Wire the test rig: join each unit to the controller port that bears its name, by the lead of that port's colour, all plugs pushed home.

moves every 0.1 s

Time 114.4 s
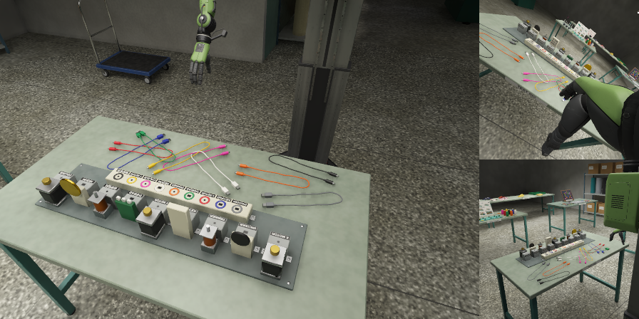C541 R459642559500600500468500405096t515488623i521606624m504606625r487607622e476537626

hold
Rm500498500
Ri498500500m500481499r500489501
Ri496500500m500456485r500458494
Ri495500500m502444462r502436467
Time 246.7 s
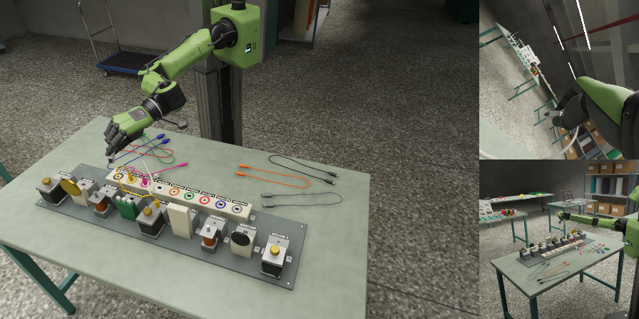C541 R413622404434569471472442423002t513534625i516557626m506546562r490543556e421619503

R515552528518508498500
R515552527518507498500
R515553527518506498500
R515554527518505498500
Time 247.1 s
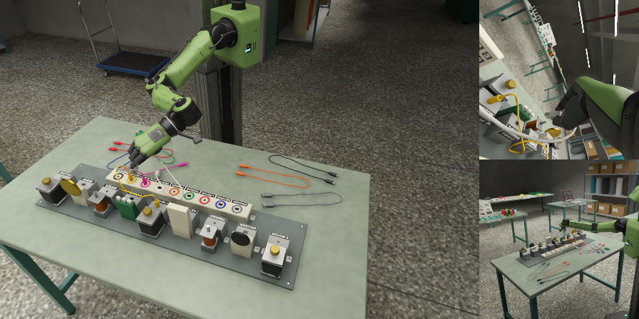C541 R421648419434575501461468414002t513534625i516557626m506546562r490543556e426631504

R516554527518504498500
R515547525516503498500t504517495i503483494
R512537521513502498500t503512497i502488496
R508523514508502499500t503514496i502486495
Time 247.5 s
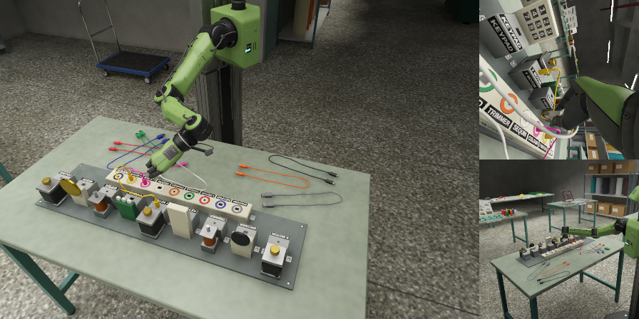C541 R426667429436574520457487411002t513534625i516558626m506546562r490543556e431641506

R503509506t503512497i502488496
hold
R500500500500500500500
Rt502513496
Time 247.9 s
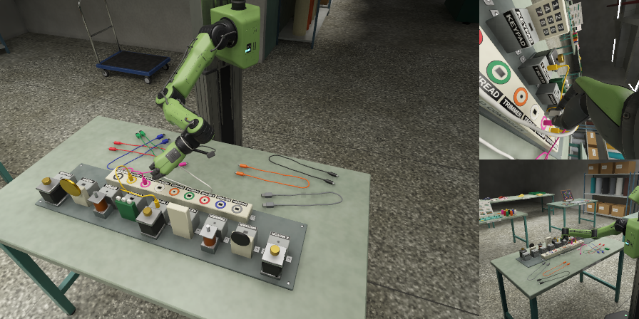C541 R428671432437574525456492411003t515534625i516558626m506546562r490543556e431643506

hold
hold
R501504497501498499500
R502509495502495499500
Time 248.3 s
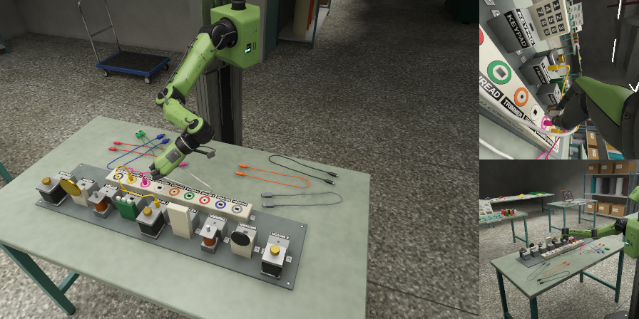C541 R428671432437574524456492410003t515534625i516558626m506546562r490543556e432643506

R502512496
R501511499500498500500
R500507501
R501504500
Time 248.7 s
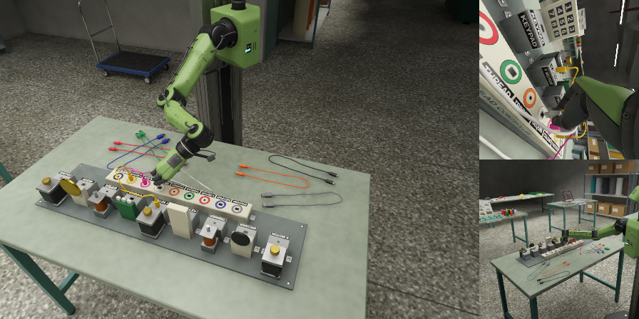C541 R428676431436574523460494408003t515534625i516558626m506546562r490543556e432645507

hold
R501500500500500500500
R500499500
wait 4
R500499499t501512496
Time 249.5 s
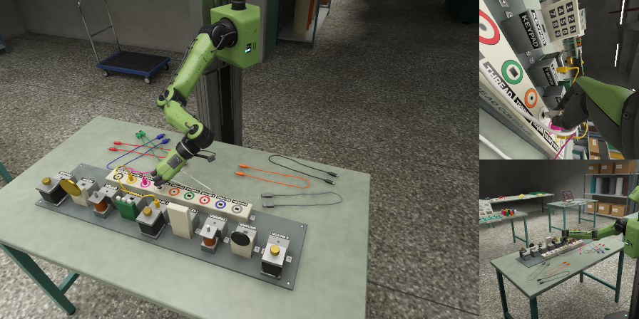C541 R428677431437574522460494408003t515534625i516558626m506546562r490543556e432645507

hold
hold
hold
R501501501499500500500t501515495i502485494
